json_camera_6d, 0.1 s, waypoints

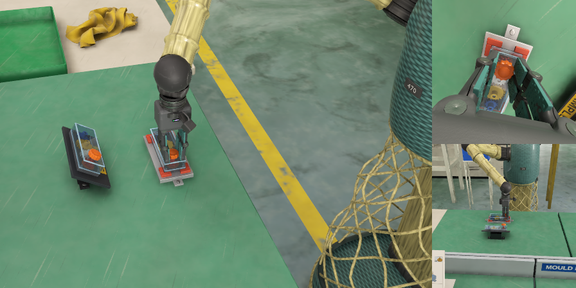R -111 16 1389, -5 77 63, -94 17 -28, 27. Base. Camera 961, 4 -78 -63
{"arm": {"position": [-0.111, 0.016, 1.389], "rotation": [0.324, 0.614, -0.719, -0.945, 0.168, -0.282], "gripper": 0.027}, "base": [0.000, 0.000, 0.000]}

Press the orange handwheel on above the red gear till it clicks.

{"arm": {"position": [-0.111, 0.014, 1.388], "rotation": [0.333, 0.611, -0.718, -0.941, 0.175, -0.288], "gripper": 0.011}, "base": [0.000, 0.000, 0.000]}
